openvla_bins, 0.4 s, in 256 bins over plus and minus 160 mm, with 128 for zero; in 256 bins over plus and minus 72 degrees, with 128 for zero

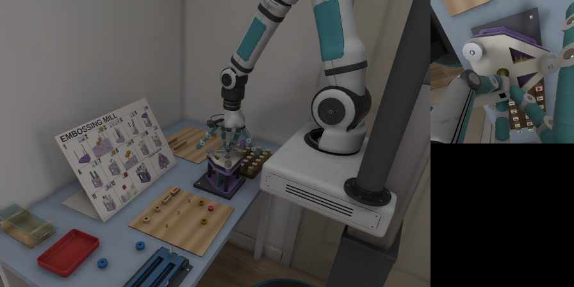R 48 11 1094, -5 88 47, 15 -46 88, 12, tips 0 -13 146, 102 -33 138, 9 12 146, -8 11 147, -102 -33 138. Base. Camera 686, 5 -88 -46

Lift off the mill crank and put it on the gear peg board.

124 97 139 128 120 124 1 128 128 128 126 129 129 128 128 128 128 128 128 128 128 128 128 128 128
